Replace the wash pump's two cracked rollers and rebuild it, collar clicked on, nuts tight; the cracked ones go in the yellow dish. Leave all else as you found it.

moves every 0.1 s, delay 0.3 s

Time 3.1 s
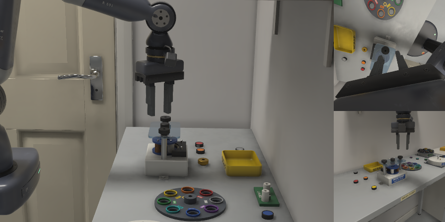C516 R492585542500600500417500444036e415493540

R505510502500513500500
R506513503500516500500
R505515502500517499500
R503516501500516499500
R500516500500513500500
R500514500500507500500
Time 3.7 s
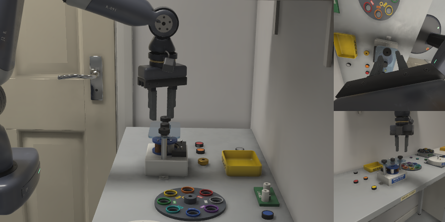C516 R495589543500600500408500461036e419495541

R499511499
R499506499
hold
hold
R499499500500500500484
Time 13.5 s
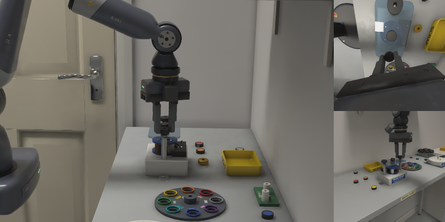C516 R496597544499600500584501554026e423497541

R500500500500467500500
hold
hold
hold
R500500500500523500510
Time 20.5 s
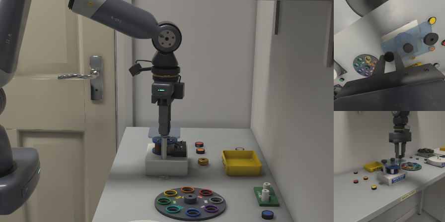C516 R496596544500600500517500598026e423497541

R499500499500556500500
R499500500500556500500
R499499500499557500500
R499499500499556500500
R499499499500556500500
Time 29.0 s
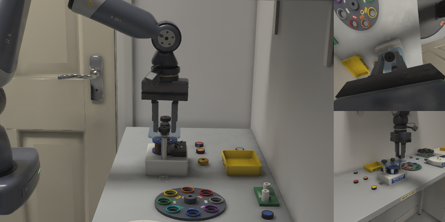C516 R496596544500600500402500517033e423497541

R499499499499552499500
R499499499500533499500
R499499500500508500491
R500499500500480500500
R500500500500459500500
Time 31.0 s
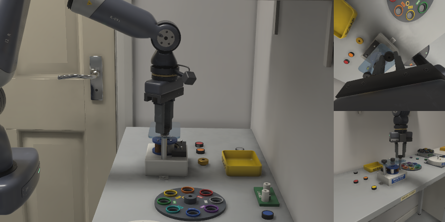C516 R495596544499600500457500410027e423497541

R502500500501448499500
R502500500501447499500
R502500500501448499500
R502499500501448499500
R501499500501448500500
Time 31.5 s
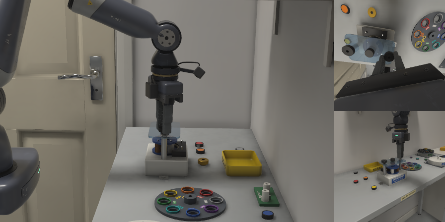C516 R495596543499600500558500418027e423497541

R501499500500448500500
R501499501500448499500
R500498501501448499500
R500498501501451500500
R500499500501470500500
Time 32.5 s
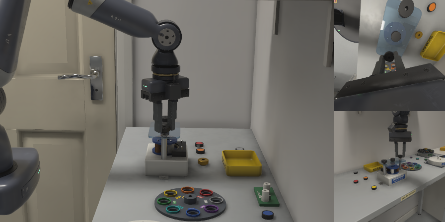C516 R496595543500600500584500554027e423496541

R495483486500518500500
R492489476500519500500
R489499464499519500500
R487509455499518500500
R486516453500518500500
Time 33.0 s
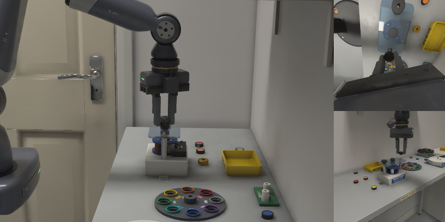C516 R495590540500600500594500535027e419495539

R486519453500519500500
R487520454499519500500
R486521453499519500500
R486523455500518500500
R487527458500518500500
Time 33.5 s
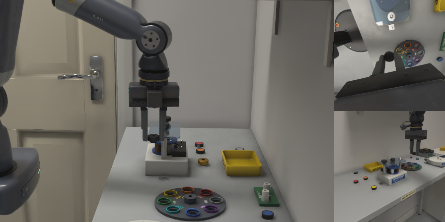C516 R489595519500600500600500504027e418495532

R489533463499518500500
R491537470499518500500
R493536481500519500500
R496531490500519500500
R499520496499518500500
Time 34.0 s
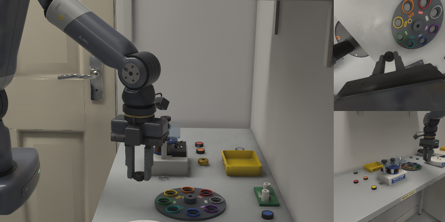C516 R483610495500600500595500470027e423499521

R500511499499517500500
R499504501500511500500
hold
R499501500500500500500
hold
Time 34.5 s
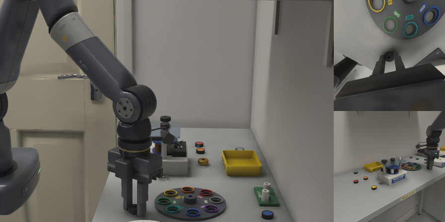C516 R481624489500600500578500437027e430504515

hold
R500500500500500500500
hold
hold
hold
R499500500500500500500
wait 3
R500500500500500500510
R500500500500500500509
hold
hold
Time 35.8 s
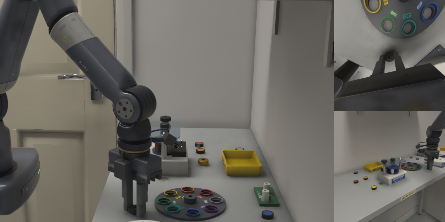C516 R481624489500600500577500436027e430504515

R499496500500501500500
R499487501500507500500
R500476503500514500500
R502465512500518500500
R504459523500518500500
R506461535500518500500
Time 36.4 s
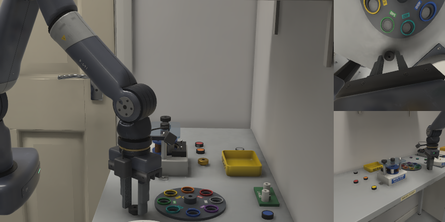C516 R481620490500600500572500431036e427502517

R508469543500519500500
R509475548500519500500
R510479550500519500500
R510482551500519500500
R510483552500519500500
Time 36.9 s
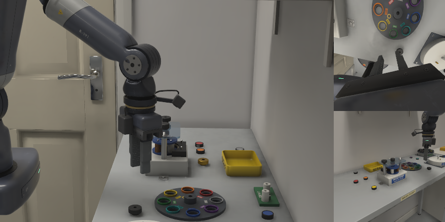C516 R484603504500600500547500412036e419496526

R510482552501519500500
R510482552501519500500
R510482552500520500500
R510483551500520500500
R511485552501519500500
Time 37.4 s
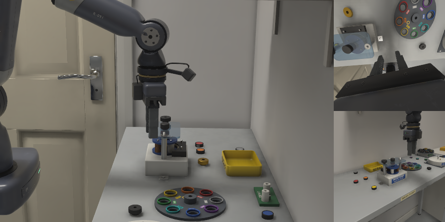C516 R490592534500600500511500401036e416494539

R510490551501519500500
R509501545500519500500
R506512535500519500500
R504521521501519499500
R502526511501519499500
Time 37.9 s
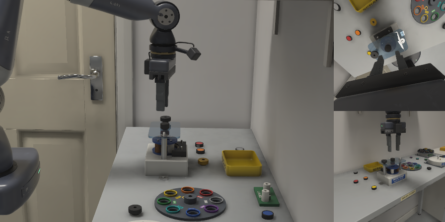C516 R495585562500600500475499403036e420496548

R500523503500518500500
R499515500500515500500
R499507499501509499500
hold
R499499499500501500500
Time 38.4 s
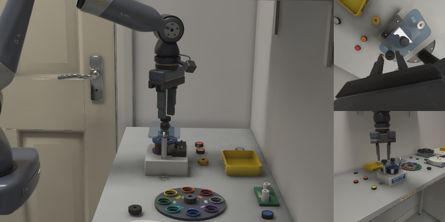C516 R497596571499600500444499417036e425499551

R499499499500500500484
hold
hold
hold
hold
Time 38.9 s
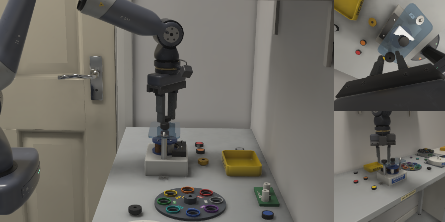C516 R496597571500600500439500421028e425499551

R500499500500500500492
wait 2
R500499500500479500500
R500499500500457500500
R499499500500448500500
R498499500500448500500
R498499500501448500500
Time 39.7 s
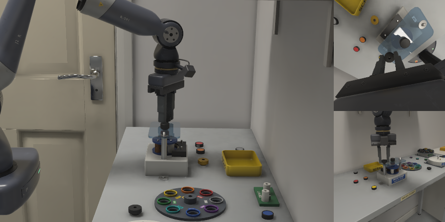C516 R496597571500600500456500410026e425499551

R498499499501448500500
R498499499501449501500
R498499499500449501500
R498499499500449501500
R499499499500448501500
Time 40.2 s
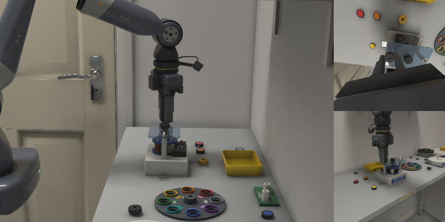C516 R496597571500600500558500418026e425498551

R499499499501448501500
R499499498501448501500
R499499498500449501500
R499499498500449500500
R499499498500448500500
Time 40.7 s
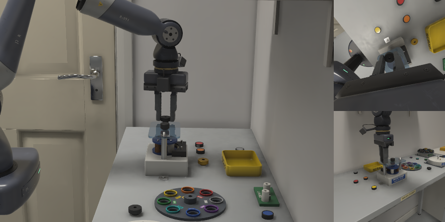C516 R496597571500600500600500500026e425498551

R500499498500449500500
R500499499500449500500
R500499499500449500500
R500499499500448500500
R500499499500451500500
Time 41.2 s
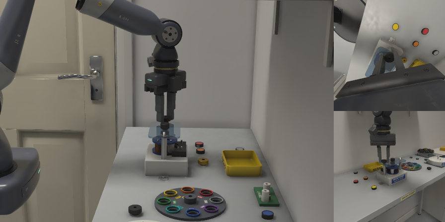C516 R496597571500600500558500581026e425498551

R500499499500469500500
hold
hold
R500499499500500500500
hold
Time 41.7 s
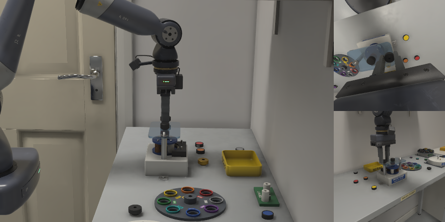C516 R496597571500600500496500600026e425498551

R500499499500504500510
R500499499500523500506
R500499499500544500500
R499500500500554500500
R499500500500555500500
R499500499500556500500
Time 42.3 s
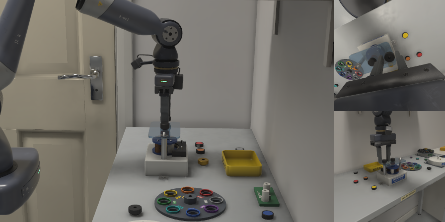C516 R496597571500600500529500596032e425498551

R499499499500557500500
R499499499499557500500
R500499500499556500500
R500500500500556500500
R499500499500556500500
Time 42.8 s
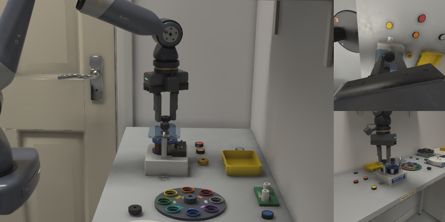C516 R496597571500600500594500534032e425498551

R499500499500557500500
R499499499500555500500
R499499499500556500500
R499499499499556500500
R499500500499556500500
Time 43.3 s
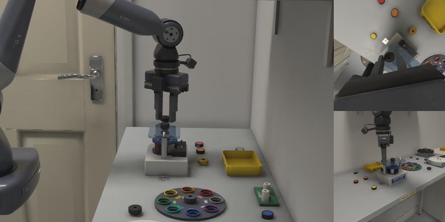C516 R496597571500600500569500428032e425499551

R499500500500556499500
R499499499500556499500
R500499499500556500500
R500499499500556500500
R499499499500556500500
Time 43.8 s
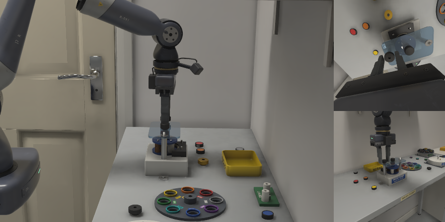C516 R496597571500600500473500404032e425498551

R499499499500557500500
R499500500499556500500
R500500500499556500500
R500499500500556499500
R499499499500556499500
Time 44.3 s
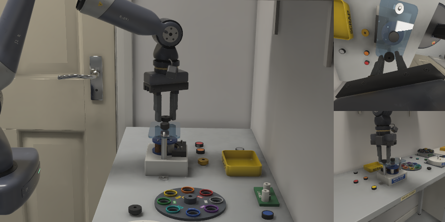C516 R496597571500600500403500475032e425498551

R499499499500556500500
R499500499500556500500
R499500499500552500500
R499499499499534500500
R500499499500508500491
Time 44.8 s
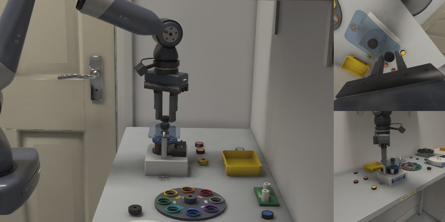C516 R496597571500600500422500563032e425498551

R500499500500478500500
R499499499500456500500
R499499499500446500500
R499499499501443500500
R499499499501444500500
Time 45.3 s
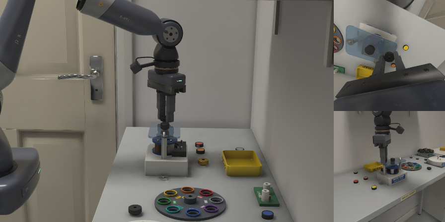C516 R496597571500600500427500568027e425498551

R499499499501445500500
R499499499500444500500
R499499499500444500500
R499499499500443500500
R499499499500443500500
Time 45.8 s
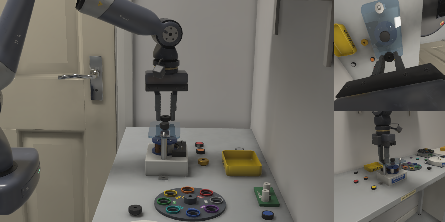C516 R496597571500600500402500482027e425498551

R499499499500444501500
R499499499500445501500
R499499499501445500500
R499499499501444500500
R499499499500443500500
